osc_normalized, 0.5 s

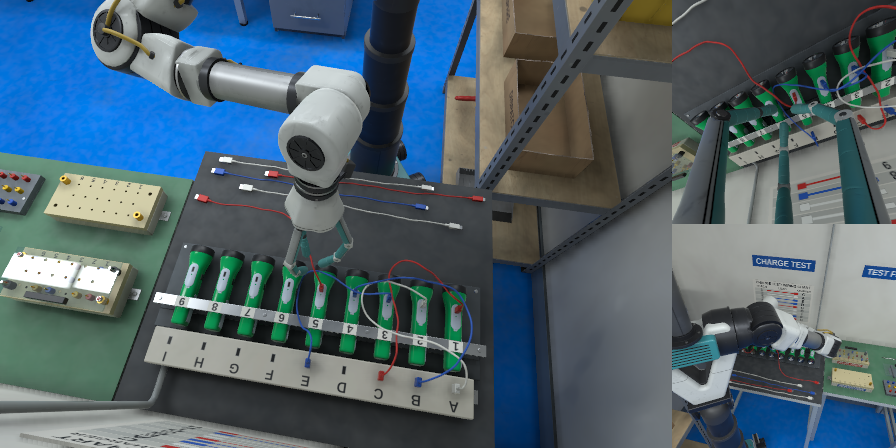R 442 -382 950, 14 -16 -98, 99 4 13, 24, tips 0 -18 200, 17 9 200, -16 9 200. Base. Camera 668 -429 1594, -39 16 -91, 40 92 0

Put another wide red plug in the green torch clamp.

[-0.515, -0.222, -0.082, -0.156, 0.002, 0.303, 0.72, 0.000, 0.000, 0.000, 0.000, 0.000, 0.000, 0.000, 0.000, 0.000, 0.000, 0.000, 0.000]
